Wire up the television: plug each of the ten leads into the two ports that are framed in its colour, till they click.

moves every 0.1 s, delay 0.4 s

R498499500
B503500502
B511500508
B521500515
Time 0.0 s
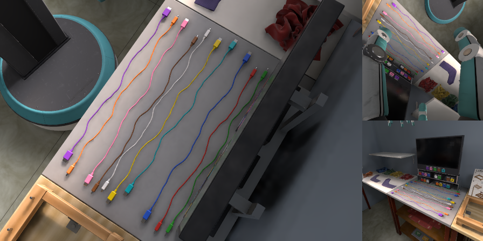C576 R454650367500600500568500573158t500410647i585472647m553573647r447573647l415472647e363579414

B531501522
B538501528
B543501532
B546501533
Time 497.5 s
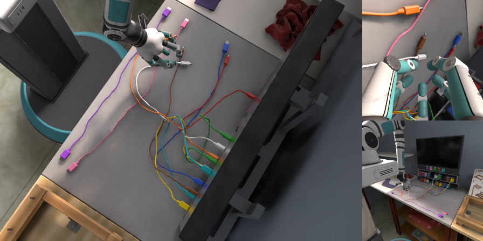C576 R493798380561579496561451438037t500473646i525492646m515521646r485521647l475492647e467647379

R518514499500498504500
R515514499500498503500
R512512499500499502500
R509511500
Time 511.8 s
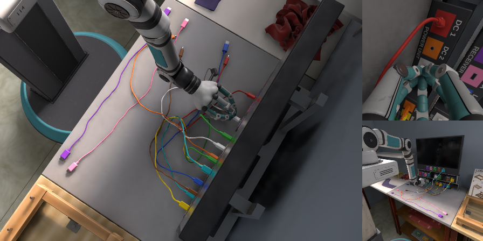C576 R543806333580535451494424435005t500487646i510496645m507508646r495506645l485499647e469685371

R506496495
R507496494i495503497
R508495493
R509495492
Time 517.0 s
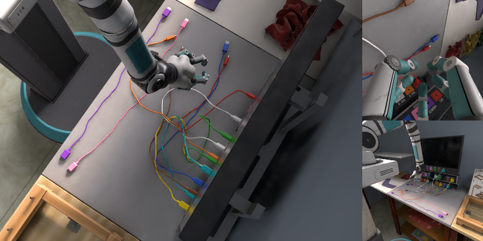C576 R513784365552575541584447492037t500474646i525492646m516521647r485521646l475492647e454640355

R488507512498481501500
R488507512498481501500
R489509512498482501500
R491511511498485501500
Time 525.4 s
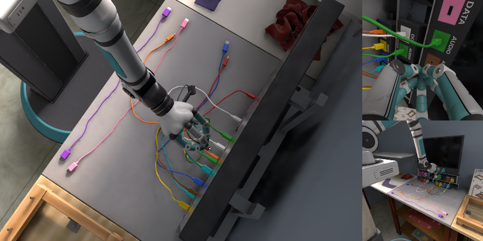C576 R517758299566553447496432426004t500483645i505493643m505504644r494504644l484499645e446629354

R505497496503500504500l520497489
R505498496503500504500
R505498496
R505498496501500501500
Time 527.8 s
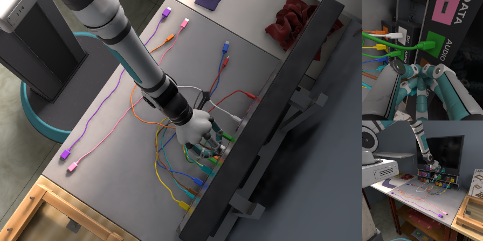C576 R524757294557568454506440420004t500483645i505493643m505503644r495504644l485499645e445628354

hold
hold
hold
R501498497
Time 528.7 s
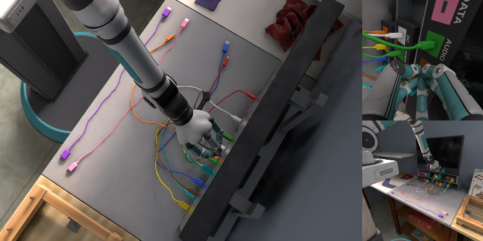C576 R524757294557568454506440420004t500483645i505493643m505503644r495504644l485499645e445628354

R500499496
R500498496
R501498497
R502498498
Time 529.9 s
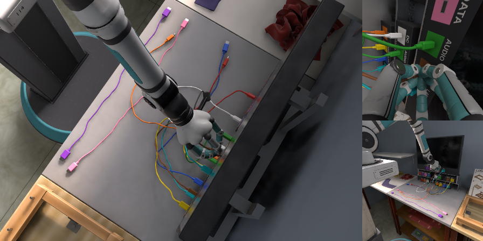C576 R525757294557568454506440420004t500483646i505493643m505503644r495504643l485500645e445628354

R500496497t500490501i520497504m510518503r489517504l489493502
R498496498499499499500t500491502i518498505r490514504l489492503
R499496498496498495500m509515505
R500496499493497490500t500499501m510515506l498498501
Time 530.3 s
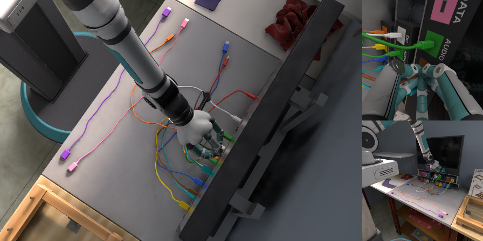C576 R525757294557568454506440420011t500480645i508493642m508508643r494508642l483499644e445628354

R499496500492496488500t500501500m511515505l501500500
R497496501491496488500m511514505
R495497502491496488500m510512504
R494498504491496488500m508510504
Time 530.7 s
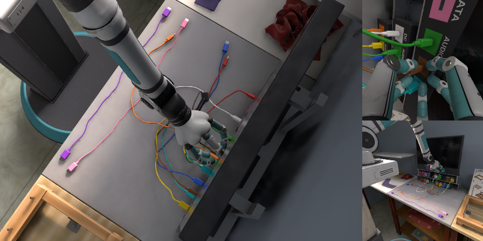C576 R524756294563561452503436423033t500472647i525491647m511516644r484521646l473491647e445629353

R492499505492496488500
R491500505492496489500m501501501
R492499504495497493500m496494498
R493500504t500502500i498501500r501499500l502501500
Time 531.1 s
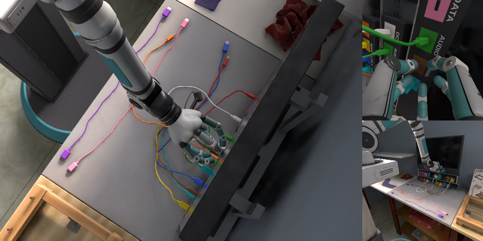C576 R523754294575542449496427432043t500473647i525491647m520528648r484521647l474492647e446633350

R496502502t500506500i495502500m494492498r503496500l506502500
R497505501t500509500i492503500m494492499r505493500l509503500
R498506500t500510500i490504500m493491500r507492500l510503500
R498506501t500506500i495502500m493490500r503496500l506502500
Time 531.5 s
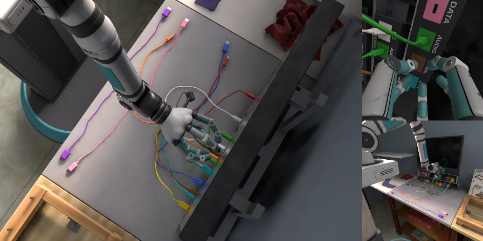C576 R521754296581531450490423437041t500473647i525491647m519526648r484521647l475492647e446638347

R498506501t500505499i494502499m496495499r504495499l506502499
R499506500t500499499m496495499
R499505500t500503499i495502498m497496498r503496498l505501498
R498503501t500507496i490503494m494491494r506492494l512502493
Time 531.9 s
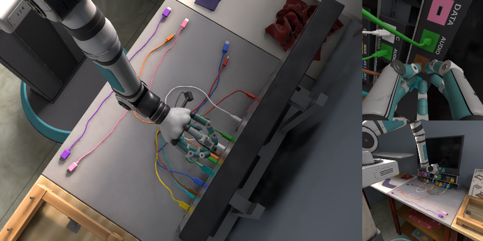C576 R520757297581531450490423437020t500484647i516495647m512516648r490514647l484495647e447640346

R498501501t500511494i486504491m492488491r508489491l516503490
Rt500506497i494502496m496494496r504494496l510500494
Ri494502497m496495497r503495497l512500494
Rt500507497i493503496m495494496r504494497l513500493
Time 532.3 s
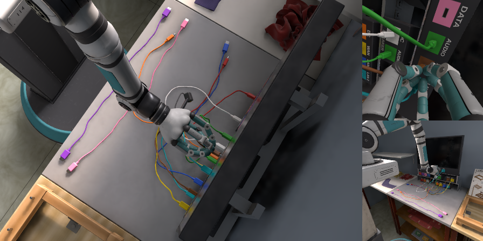C576 R520759297581531450490423437009t500487645i511497645m507510645r493510645l487498646e448642346

Rt500508496i491503495m494492495r505493495l515501492
Rt500509495i490504494m493491494r505492494l516501491
R499499500t500509495r506491494
R500499499i490504493m493491493l517501490
R502499499t500510495i489504493r506491494
R503499499t500510494m493490492r506491493
R503498498t500511494i488505492m492490492r507490493l519502489
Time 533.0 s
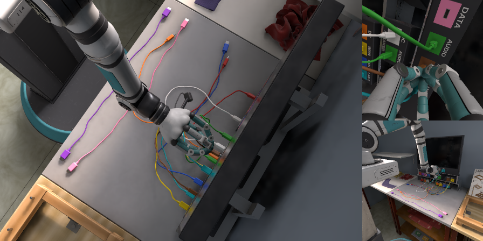C576 R520760297581531450490423437005t500488645i508497644m506508644r495508643l487500646e448642346

R503496498
R503494498
R503493498
R503493498m492490492
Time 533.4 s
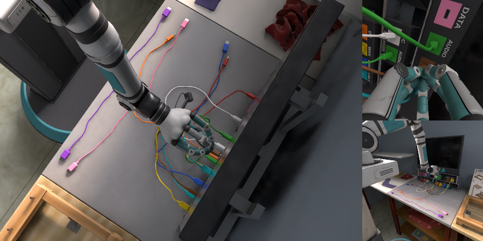C576 R520760297581531450490423437004t500489645i508497644m506508644r495507643l487500646e448642346

R503494498
Rt500507496i494503496m495494496r503495497l513500493
Rt500504498i498501499m498498499r500499499l509498496
hold
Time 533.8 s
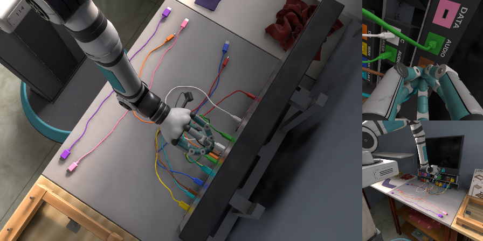C576 R520759297581532450491423437004t500488646i508497644m506508644r496507643l487500646e448641346

Rl509499496
Rr501498499
R503497497
R504497496
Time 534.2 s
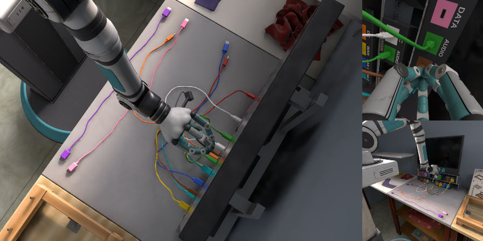C576 R520758297581532450491423437006t500488646i509496644m507509645r495508644l487499646e448640347

R506496495
R507495494
R509495492
R510496491
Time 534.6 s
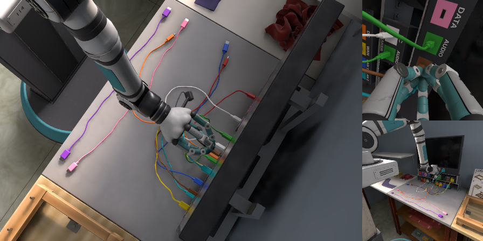C576 R520758297581532450491423437006t500488646i509496645m507509645r495508644l486499647e448640347

R511496490
R513497489
R513498491
R515497490
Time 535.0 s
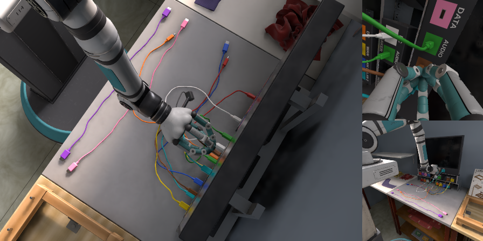C576 R521758297581533451492423436006t500488646i509496645m507509645r495508644l486499647e448640347

R516496488
R517496487
R518495486
R502502498500500500500
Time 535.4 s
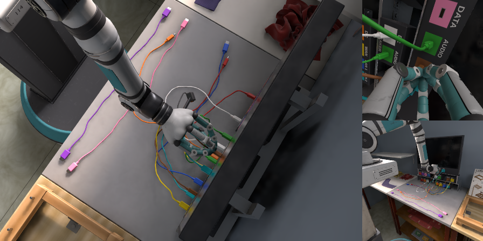C576 R522758296580533451492424436006t500489644i509497644m507509645r495508644l486501647e448640347

hold
hold
hold
hold
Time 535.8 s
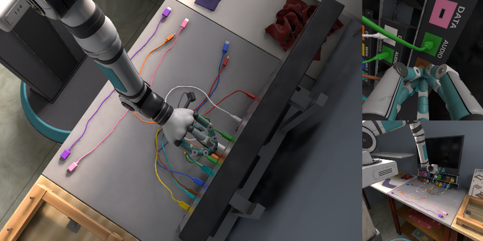C576 R522757296580534451493424436006t500489644i509497644m507509645r495509644l486500647e447640347

hold
R502499498500500500500t500502499l509499495
R501498499t500498501i501499500m499500499r498500500l505498497
R498498501501500501500t500491501i508497501m504506500r494507501l496495499
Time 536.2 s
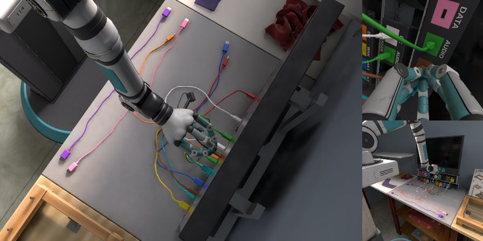C576 R522758296580534451493424435006t500490644i509498644m507510645r495509644l486501647e448640347

R495497503502500503500t500486502i513495502m507510501r491511502l491494500
R491496506503500504500t500487501i512496502l490493500
R489493507503500505500t500493501l493495501
R486488508505500508500m502503501
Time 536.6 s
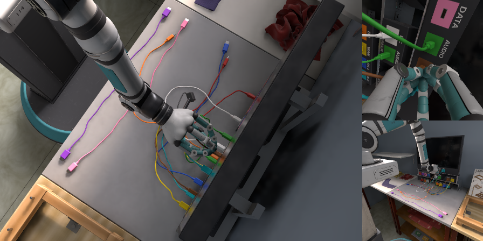C576 R522758296580535451493424435008t500489645i511497645m508510645r494509644l485500646e447639347

R483483510506500510500
R481474515507498512500
R480468521508496513500
R481476530507491512500
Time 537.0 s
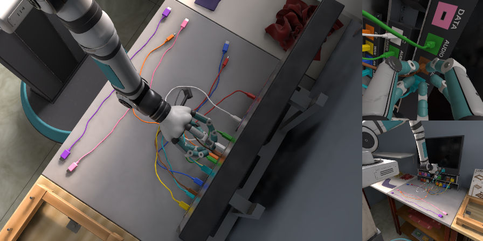C576 R518757299577543453499427432033t500475647i523493647m514519646r486519646l476493646e444631350

R482491539505485509500
R485506543503482507500
R487516544502481505500t500499500i502499500m501501500r499502501l499500500
R488522545502481503500
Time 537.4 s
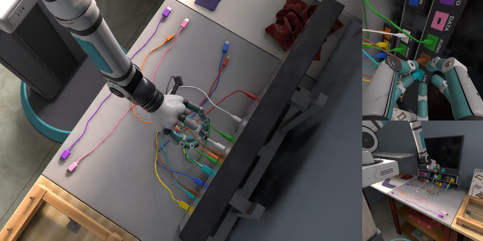C576 R510746307570560461514435425034t500474647i523493647m515520647r486520646l476492647e433613358

R487525545502481503500
R487527545501480504500
R487527545500480503500
R487527546500481503500
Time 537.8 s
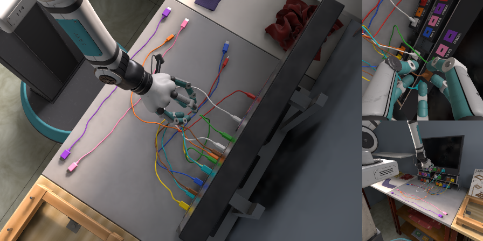C576 R504750326571569482540441430035t500474647i524492647m515521647r485521647l475492647e432612359

R487527546500481504500
R487526545500481504500
R487526545500481503500
R487526545500481503500
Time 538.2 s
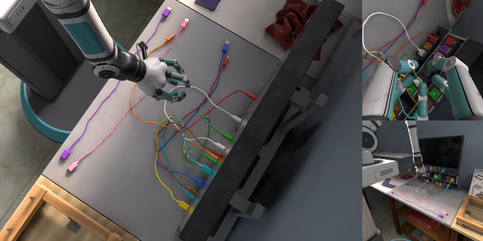C576 R498762346569572503561444444037t500474647i525492647m516521647r485521647l475492647e438618358

R487527545499481504500
R487527545499481503500
R487528544499481503500
R489528538499484503500
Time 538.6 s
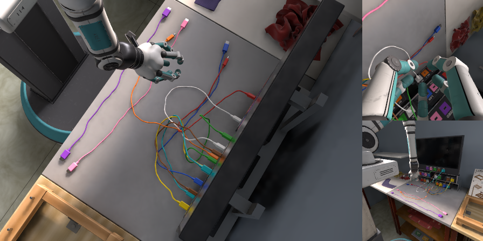C576 R493774366562576521577447464037t500474647i525492647m516521647r485521647l475492647e447626359

R490528532499487502500
R492526521499491501500
R495522512499494501500
R497512505
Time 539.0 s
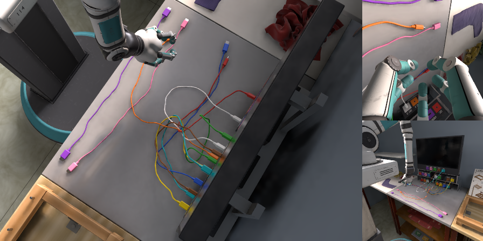C576 R487787386550579535586451489037t500473647i525492647m516521647r485521647l475492647e457636365

hold
R499499499
hold
R500501500
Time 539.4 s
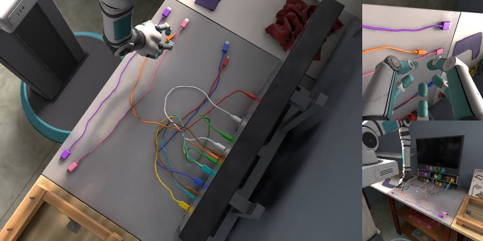C576 R485798395543581540588453500037t500473647i525492647m516521647r485521647l475492647e462645368

R503508506501500499500
R506515511501501498500
R507518513501501498500
R507516513
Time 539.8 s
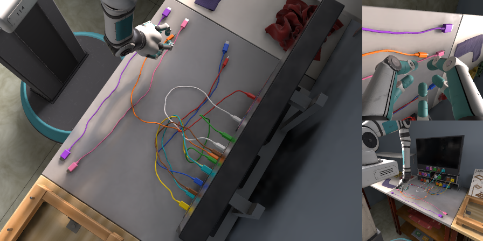C576 R485798395543581540588453500037t500473647i525492647m516521647r485521647l475492647e463646368

R506513511501501499500
R506510509
R506508508
R506505507t500502500i498501500m499498500r501498500l502500500
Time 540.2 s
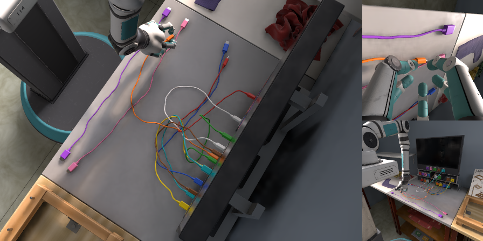C576 R488805400545579541587451499037t500473647i525492647m516521647r485521647l475492647e467654372

R503504505t500505500i495502500m497496500r503495500l505501500
R500503501t500505500m497496500
R499503499t500505500i495502500m497496500r504495500l505502500
R499502499t500501500i495502500m496496500r504495500l503501500
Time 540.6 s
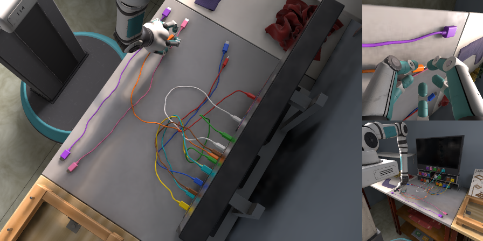C576 R491809404546579541587451498036t500474647i525492647m515521647r485521647l475492647e469658377

Rt500499500i495502500m496496500r504495500l500499500
R499500500i494502499m496495499r504494499
Ri494502499m497495499r504494499
Ri495501500m497495500l500499500
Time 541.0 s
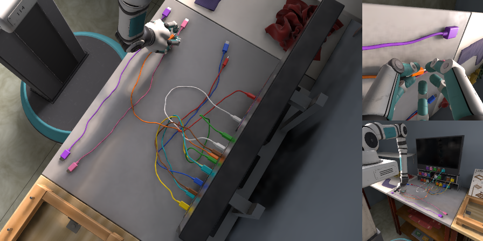C576 R492811404546579541587451498024t500480647i519494647m512516647r489516647l480495647e470660377

Ri495501500
Rt500502499i497501498m498498498r502497497l505500498
Rt500506497i492503494m495493494r506493494l511502495
Rt500510495i488504491m492489491r509489491l515504492
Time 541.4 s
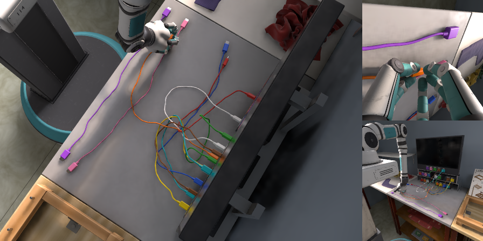C576 R492811404546579541587450498015t500479646i513496647m508511647r493509647l479494647e470660377

Rt500506497i494503495m496494495r506494495l510501495
Rt500503499i498503498m497497497r504497498l507499497
Rt500504498i497504497m496496496r505496496l508499496
Ri497504498r505496497
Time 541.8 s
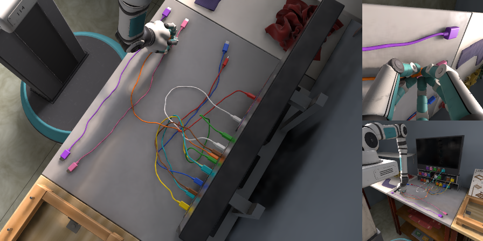C576 R492811404546579541587451498007t500482645i507495643m506508644r495504644l482498645e470660377

R499498499t500506497i495504497m494493495r506494495l511500495
R499490498501502499500t500511494i489506492m491488490r510489490l517501490
R500480495501504498500t500512494i488507491m490487490l518502490
R502473491501508498500i488507491m490487490r511488489l518501490
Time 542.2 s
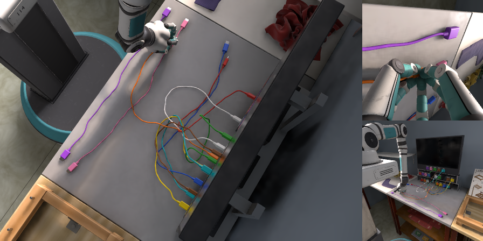C576 R492811404546579541587451498007t500482645i507495643m506508644r495504644l482498645e470660377

R504470486502512497500
R507473483503515496500
R509478481503517496500
R510483479502518496500l517499491
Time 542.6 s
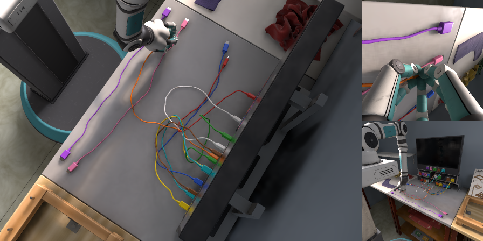C576 R492804402550578538586449492006t500483645i506495642m506506644r495504644l484499644e468654376

R511487479502518495500t500512493
R511490479502519494500
R511493479502519495500
R512495479501519495500t500514492i486508489m488486487r512486487l520499489
